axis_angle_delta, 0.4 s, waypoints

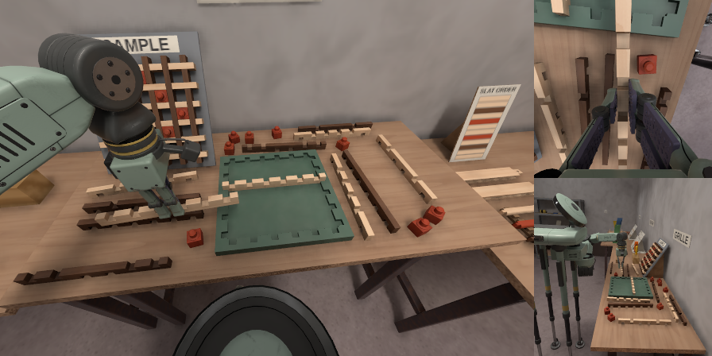R 491 151 87, 0 1 -100, -100 -9 0, 13. Base. Head -7 47. Camera 235 -10 416, 68 -8 -73, -12 -99 0

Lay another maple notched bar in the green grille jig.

position: 3.0 -14.5 0.0; rotation: -0.15 -0.07 -0.99 3.4; gripper: 0.6
base: 0.0 0.0 0.0
head: -0.1 0.0
